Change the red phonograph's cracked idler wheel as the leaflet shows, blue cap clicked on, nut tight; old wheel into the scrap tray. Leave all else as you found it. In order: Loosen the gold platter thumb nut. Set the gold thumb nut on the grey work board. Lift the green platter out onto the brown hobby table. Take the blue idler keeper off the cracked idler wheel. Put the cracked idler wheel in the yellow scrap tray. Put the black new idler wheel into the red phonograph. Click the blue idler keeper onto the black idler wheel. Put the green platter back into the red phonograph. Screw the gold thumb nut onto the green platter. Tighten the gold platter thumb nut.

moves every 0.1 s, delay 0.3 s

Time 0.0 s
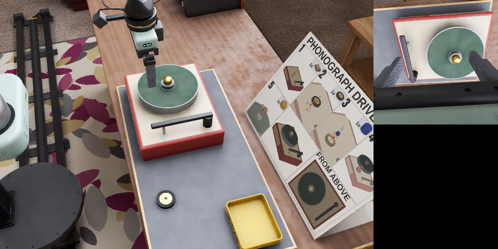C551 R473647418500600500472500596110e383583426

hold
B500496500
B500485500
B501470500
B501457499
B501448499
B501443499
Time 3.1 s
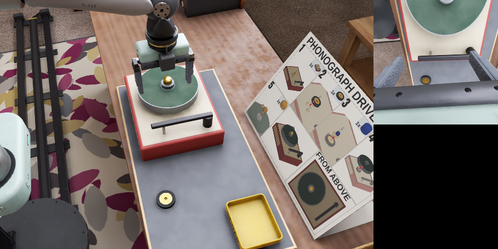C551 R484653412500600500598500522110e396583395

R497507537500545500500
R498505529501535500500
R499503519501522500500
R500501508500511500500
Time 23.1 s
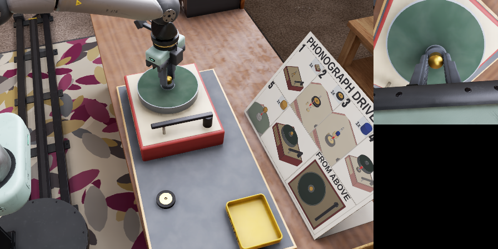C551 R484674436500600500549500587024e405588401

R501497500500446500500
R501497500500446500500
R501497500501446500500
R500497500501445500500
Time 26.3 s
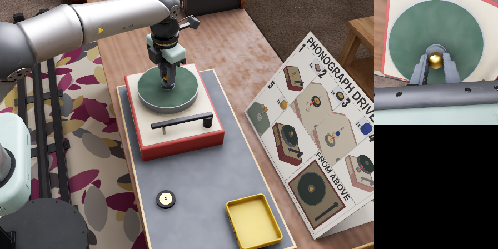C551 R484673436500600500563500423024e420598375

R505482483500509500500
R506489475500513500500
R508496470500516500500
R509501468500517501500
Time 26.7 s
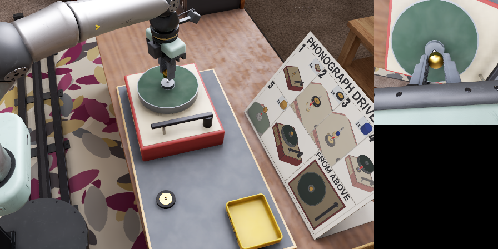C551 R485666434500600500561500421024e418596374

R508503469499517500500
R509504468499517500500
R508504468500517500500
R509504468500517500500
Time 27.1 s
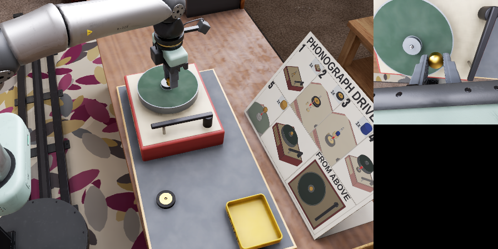C551 R488664422500600501541501409024e415595370

R508504468500517500500
R509505468500517500500
R509505468500518500500
R508505469500517500500
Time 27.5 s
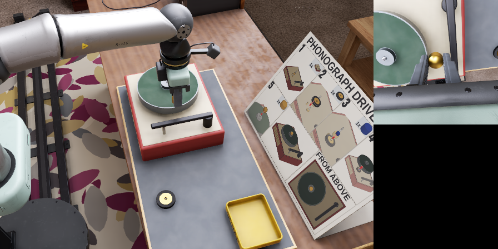C551 R492666408500600500516500401024e413594366

R508507468499517500500
R508514468499517500500
R508521469500517500500
R508532472500515500500
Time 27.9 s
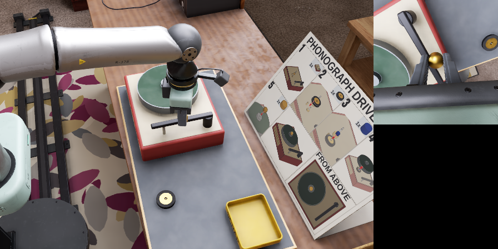C551 R496668394500600500489500401024e413594362

R506541478500512500500
R504545486500508499500
R502542492500504499500
R501534497
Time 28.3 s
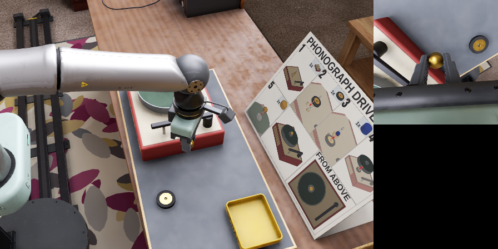C551 R500678380500600500464500407024e415598358

R500523499
R499515500
R500509500
R500504500
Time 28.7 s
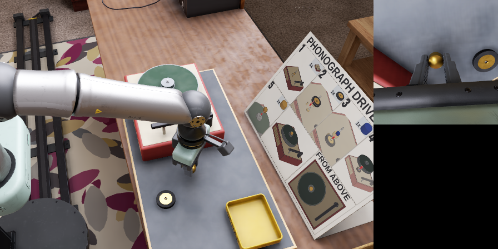C551 R501696376500600500457500410024e420603355

hold
hold
R500500500500500500510
hold
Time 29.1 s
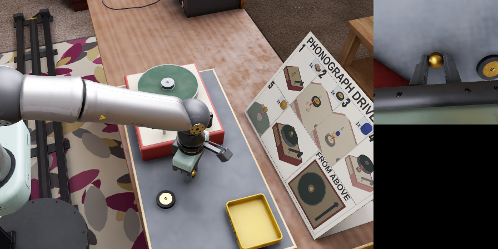C551 R501700376500600500457500410024e421604355

hold
hold
R500494500
R500483500e495496498
R500471501500501500500
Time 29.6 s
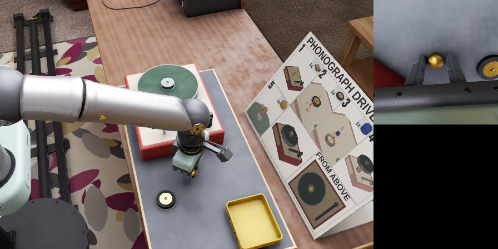C551 R501700376500600500457500410034e421604355

R500460502500502500500
R498454508500504500500
R496453514500507500500
R493458524500512501522
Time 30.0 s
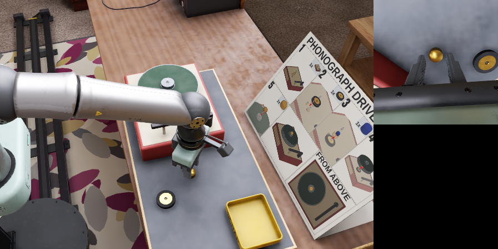C551 R501693376500600500456500410034e419602355

R491466534500518501500
R489479542500522500500
R488490547500524500500
R487496550500526500500
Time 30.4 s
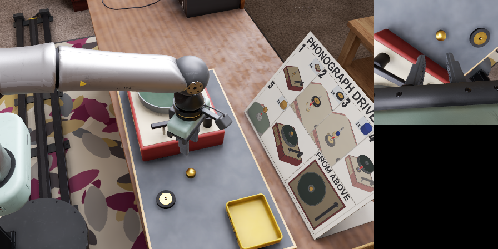C551 R499673382500600500446500416036e413595361

R487498550500526500500
R486498550500526500500
R487499550500526501500
R487498548500525500500
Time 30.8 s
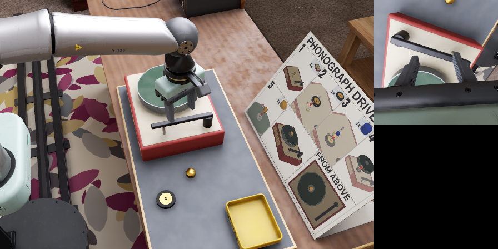C551 R494667400500600500423500436056e410591371

R488498543500523500500
R490499535500518500500
R494500524500513500500
R497499513501507500500
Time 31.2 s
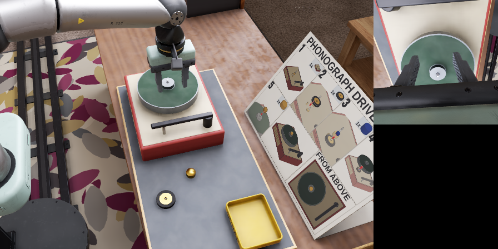C551 R488666425500600500403500476056e409589382

R499500505
hold
R500500500500500500500
hold
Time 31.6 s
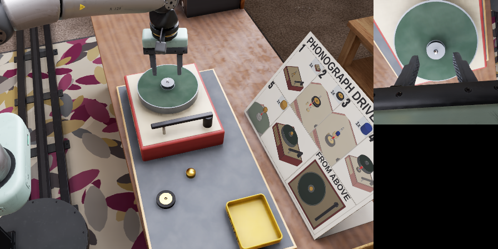C551 R484666436500600500400500497056e410589388

R500505500
R500513500
R500520499
R500522499
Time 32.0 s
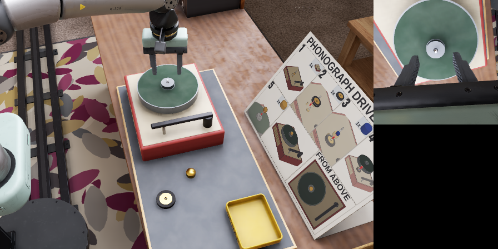C551 R484666436500600500400500497056e410589388

R500518500
R500512500
R500507500
Re503502497
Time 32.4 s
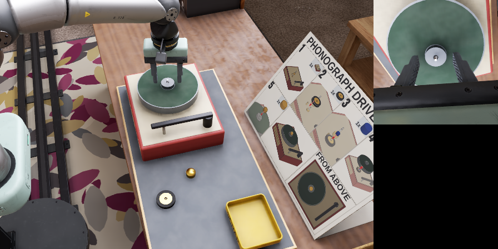C551 R484674436500600500400500497056e411591388

hold
hold
R500499500500500500460
R500500500500500500460
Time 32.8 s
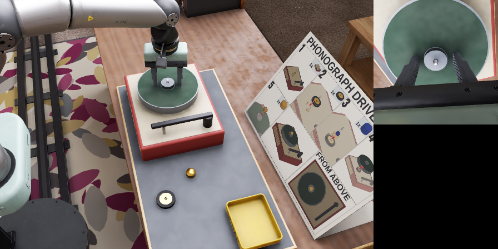C551 R484677436500600500400500497056e413592388

R500500500500500500460
R500500500500500500490
R500500500500500500490
R500500500500500500490
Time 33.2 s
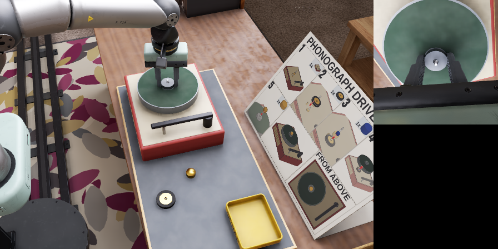C551 R484677436500600500400500497036e413592387

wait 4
R500491500
R500482500
R499476501
R500475500
R500475500
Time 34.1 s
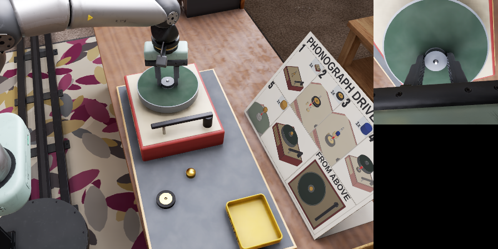C551 R484675436500600500400500497036e412591387

R499476502
R496478515
R493482529
R490495540
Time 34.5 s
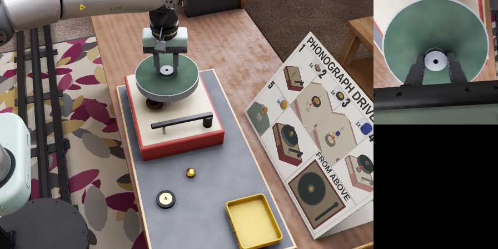C551 R484664436500600500400500497036e410590387

R488508544
R488514547
R487515547
R487517547
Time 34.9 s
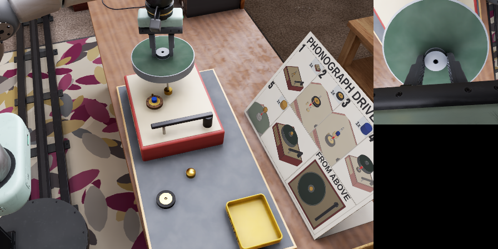C551 R481660450500600500400500497036e410590392

R487517547
R488517546
R488519545
R489526541
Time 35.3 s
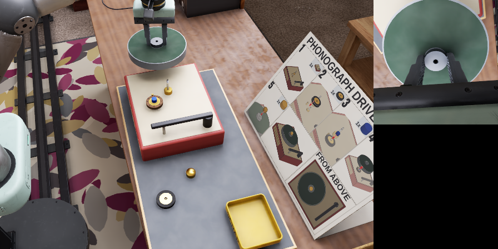C551 R475667471500600500400500497036e414595403

R490533535
R493538524
R496539515e511517511
R498532507
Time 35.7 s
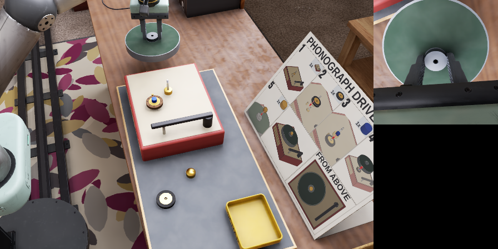C551 R470678490500600500400500497036e418602416

R499523502
R499514499
R500508499
R501502500
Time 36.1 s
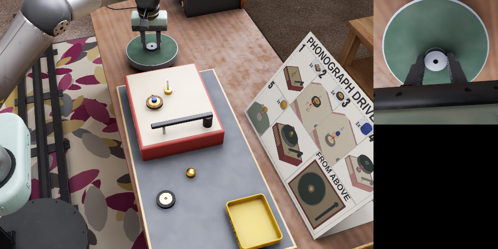C551 R468694496500600500400500497036e422610421

R500500500
hold
hold
R500501500500500500516
hold
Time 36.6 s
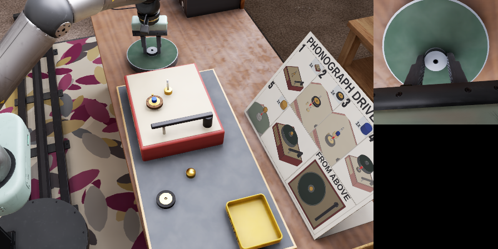C551 R468697495500600500400500497036e423611422

hold
hold
R500494500
R500483499
R501473491
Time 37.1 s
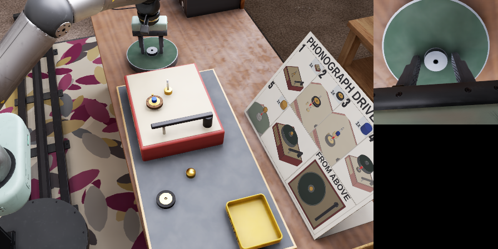C551 R468697496500600500400500497052e423611422

R502469477
R504471464500500500480
R504477457
R504482454
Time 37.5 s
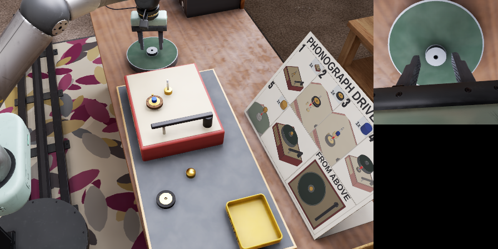C551 R468690494500600500400500497052e421608420

R504484452
R505484452
R505484451
R504485452
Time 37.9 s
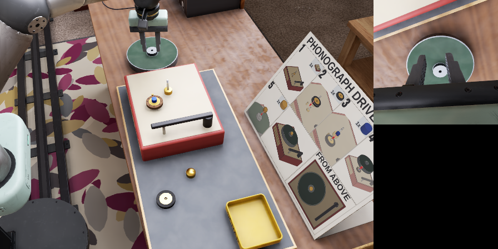C551 R470680476500600501400500497032e416597407

R504485452
R505485452
R505486452
R505490453
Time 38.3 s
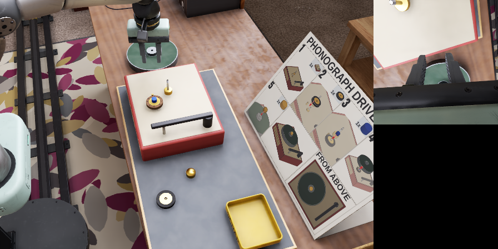C551 R472673455500600501400500497032e408589395

R504497457
R503504468
R502509483
R501509494
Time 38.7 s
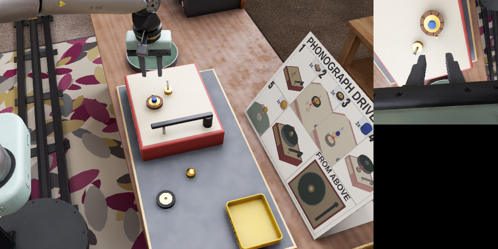C551 R474667433500600501400500497032e401584386

hold
R500501500
hold
hold
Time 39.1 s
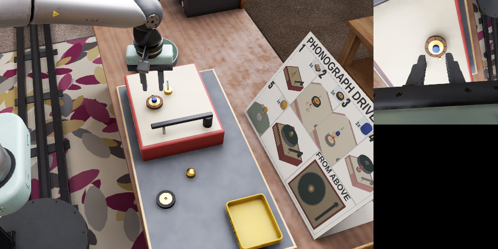C551 R475670424500600500400500497032e399584383

R499509500
R499518500e508503497
R500521500
R500520500
R500516500
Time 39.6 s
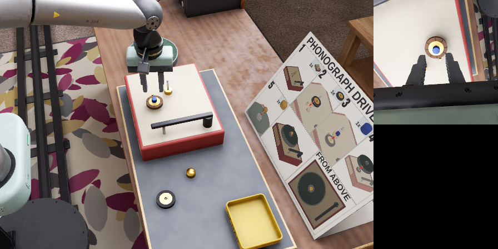C551 R475672424500600500400500497032e400584383

R500510500
R500504500
hold
hold
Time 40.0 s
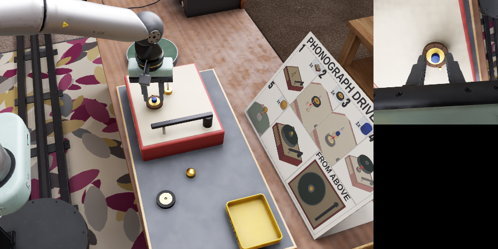C551 R475680424500600500400500497032e403585382

R500500500500500500468
hold
hold
hold
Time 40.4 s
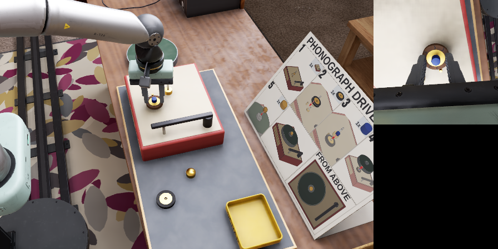C551 R475681424500600500400500497032e404586382

R500500500
hold
hold
R500491500
R499482502
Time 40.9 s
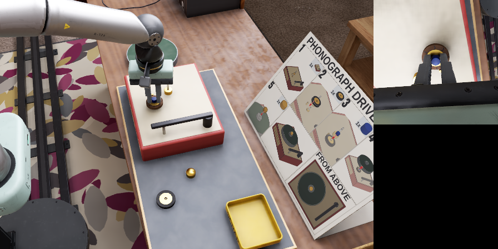C551 R475681424500600500400500497014e404586382

R494482513
R489491525
R484503534
R484513535
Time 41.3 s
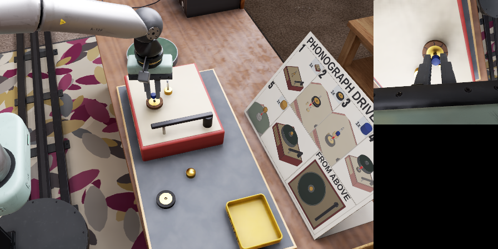C551 R475676425500600500400500497014e402585382

R489519524
R495520511
R498515503
R500509501
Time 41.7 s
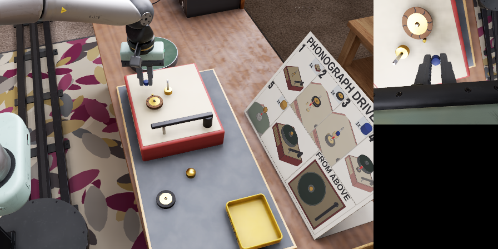C551 R468679439500600500400500497014e402585387

R500504499
hold
hold
hold
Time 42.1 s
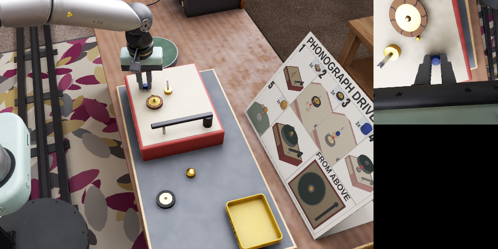C551 R467685440500600500400500497014e404586389

R500501500500500500514
hold
R500500500
hold
R500498500
